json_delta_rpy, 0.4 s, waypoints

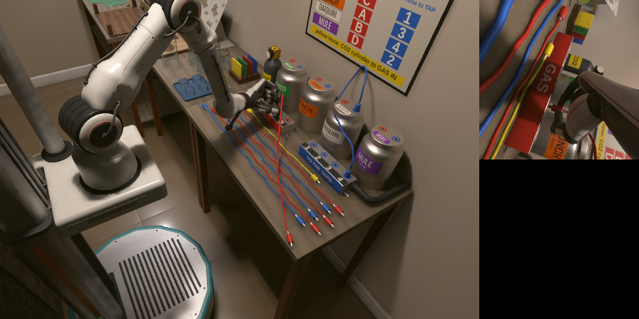R 771 129 79, 82 -45 -35, 48 87 3, 2, tips 24 49 154, 26 81 156, 9 64 89, -14 61 79, -31 60 72. Base. Camera 69 -696 866, 36 59 -72, 87 -50 2

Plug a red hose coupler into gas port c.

{"arm": {"position": {"x": -0.5, "y": -2.2, "z": -7.2}, "rotation": {"roll": -0.1, "pitch": 0.1, "yaw": 0.0}, "grip": 0.00, "thumb": {"thumb_x": 3.0, "thumb_y": 14.5, "thumb_z": -5.9}, "index": {"index_x": 3.0, "index_y": -14.5, "index_z": -8.0}, "middle": {"middle_x": 0.0, "middle_y": 0.0, "middle_z": 0.1}, "ring": {"ring_x": -0.2, "ring_y": 0.2, "ring_z": -0.5}, "little": {"little_x": 0.1, "little_y": 0.2, "little_z": -0.1}}}
